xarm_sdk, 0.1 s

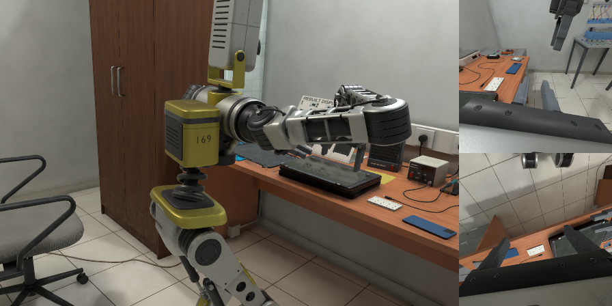R 336 -206 974, 18 21 -96, -18 97 18, 110. L 350 -32 942, 30 -93 -21, -94 -25 -24, 24. Base. Camera -523 -1016 1320, 48 83 -29, 87 -49 4
right.set_servo_cartesian([336.1, -205.9, 974.0, 169.7, 12.0, -171.5])
right.set_gripper_position(847)
left.set_servo_cartesian([350.0, -32.0, 941.6, -131.8, -71.4, -122.0])
left.set_gripper_position(188)
base.move(0.0, 0.0, 0.0)

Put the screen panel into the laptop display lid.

right.set_servo_cartesian([336.5, -202.3, 973.9, 169.4, 14.3, -167.0])
right.set_gripper_position(850)
left.set_servo_cartesian([372.9, -30.6, 936.3, -102.5, -62.1, -142.0])
